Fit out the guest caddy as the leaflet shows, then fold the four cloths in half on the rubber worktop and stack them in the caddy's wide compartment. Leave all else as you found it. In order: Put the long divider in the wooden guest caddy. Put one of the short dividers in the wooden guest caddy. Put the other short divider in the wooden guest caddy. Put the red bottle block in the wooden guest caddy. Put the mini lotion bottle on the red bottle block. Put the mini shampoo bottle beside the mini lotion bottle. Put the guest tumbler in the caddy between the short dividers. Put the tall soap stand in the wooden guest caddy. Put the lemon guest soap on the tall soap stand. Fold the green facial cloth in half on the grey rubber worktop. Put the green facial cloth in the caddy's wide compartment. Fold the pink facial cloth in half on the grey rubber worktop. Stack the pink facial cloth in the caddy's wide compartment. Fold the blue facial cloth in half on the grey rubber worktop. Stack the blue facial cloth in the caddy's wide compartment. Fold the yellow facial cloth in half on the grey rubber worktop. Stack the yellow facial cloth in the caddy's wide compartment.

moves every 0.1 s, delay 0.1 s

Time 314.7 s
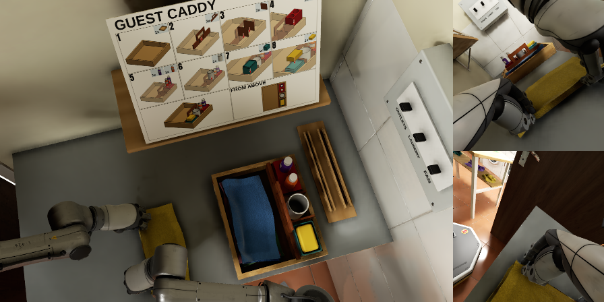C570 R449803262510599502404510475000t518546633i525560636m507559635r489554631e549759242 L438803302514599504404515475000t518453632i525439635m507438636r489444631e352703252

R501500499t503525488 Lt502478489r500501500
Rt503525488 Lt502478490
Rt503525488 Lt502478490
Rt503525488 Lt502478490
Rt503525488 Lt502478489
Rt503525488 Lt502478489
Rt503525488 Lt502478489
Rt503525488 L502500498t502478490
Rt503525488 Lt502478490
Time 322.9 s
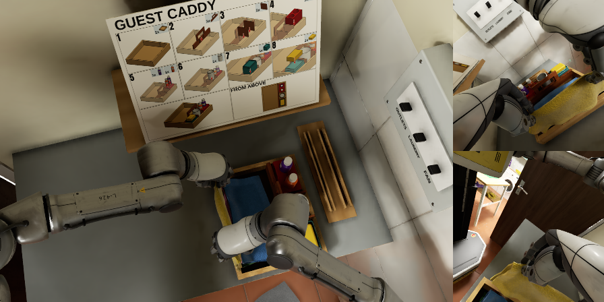C570 R509757280496600499403496475000t518546632i526562635m506561635r489557632e595731232 L498757322501600500403501475002t518456633i524439635m506435636r489444631e403681272

R531498511t502523489 L531499510501499500500t502476489
R530498511t502523489 L530498509t502476489
R528500510500499499500t502523489 L528499509t502476489
R526501509t502523489 L526501509t502476489
R523503508t502523489 L523503508t502476489
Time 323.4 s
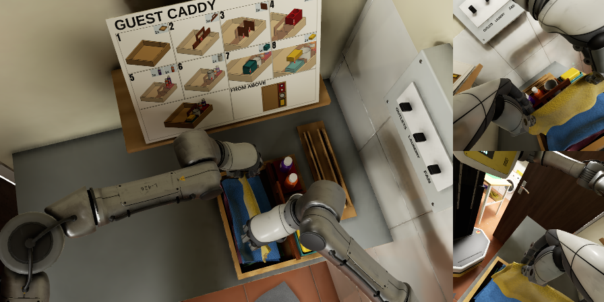C570 R526757287496600499404496474000t518546632i526562635m506561635r489557632e600729228 L515757328501600500403501474002t518456633i524439635m506435636r489444631e422687273

R522506507t502523489 L521506507t502476489
R518506505t502523489 L517506505t502476489
R512504504t502523489 L512505503t502476489
R505502502t502523489 L506502501t502476489
Rt502523489 Lt502476489
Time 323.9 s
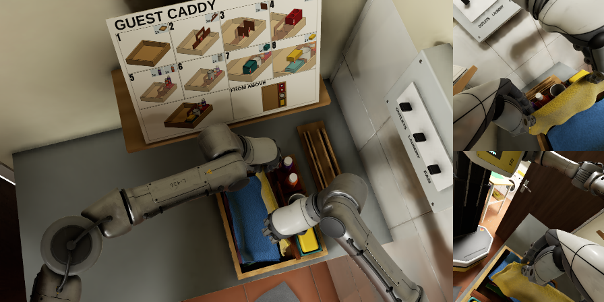C570 R536760290496600499404496474000t518546632i526562635m506561635r489557632e601729226 L525760332501600500403501474002t518456633i524439635m506435636r489444631e433693272

Rt502523489 Lt502476489
Rt502523489 Lt502476489
Rt502523489 Lt502476489
Rt502523489 Lt502476489
Rt502523489 L498498499t502476489
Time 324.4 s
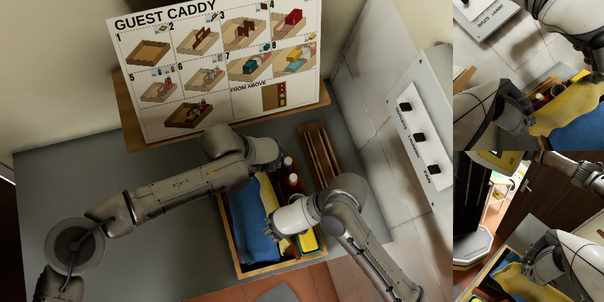C570 R536760290497600499404497474000t518546632i526562635m506561635r489557632e601729226 L525761332501600501403501474002t518456633i524439635m506435636r489444631e433693272

R497499499t502523489 L496498498t502476489
Rt502523489 L496498498t502476489
Rt502523489 Lt502476489
Rt502523489 Lt502476489
Rt502523489 Lt502476489
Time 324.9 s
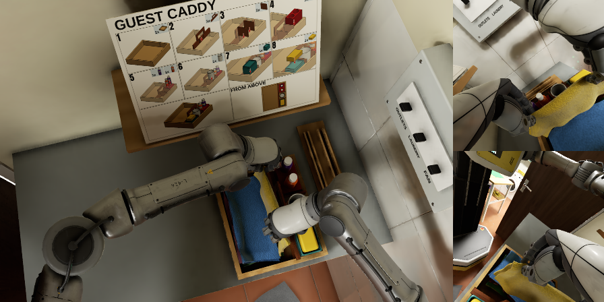C570 R536760290497600499404497474000t518546632i526562635m506561635r489557632e601729226 L525760332501600501403501474002t518456633i524439635m506435636r489444631e432693272

Rt502523489 Lt502476489
Rt502523489 Lt502476489
Rt502523489 Lt502476489
Rt502523489 Lt502476489
Rt502523489 Lt502476489
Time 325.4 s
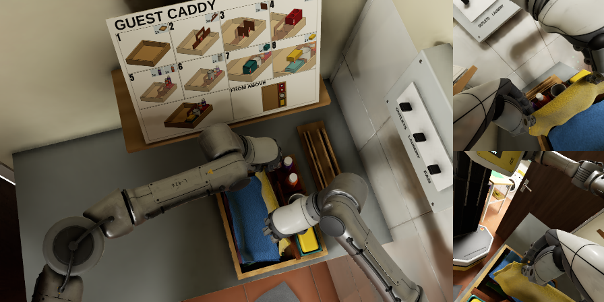C570 R536760290497600499404497474000t518546632i526562635m506561635r489557632e601729226 L525760332501600501403501474002t518456633i524439635m506435636r489444631e432693272

Rt502523489 Lt502476489
Rt502523489 Lt502476489
Rt502523489 Lt502476489
Rt502523489 Lt502476489
Rt502523489 Lt502476489
